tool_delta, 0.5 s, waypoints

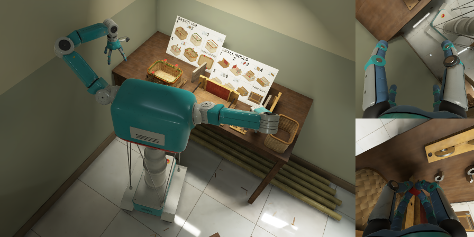R 586 1408 998, 25 96 13, 11 -16 98, 15, tips 0 -13 122, 10 0 122, 0 15 122, -12 0 122. L -325 1147 1328, 0 100 0, 91 0 -41, 126, tips 0 73 123, 73 0 123, 0 -73 123, -73 0 123. Base. Camera 1461, 5 80 60, 100 -6 0

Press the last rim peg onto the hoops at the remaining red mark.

R510515436501501502485t500534468i458500448m500456452r543500451 L500500500i500500500 B500500500
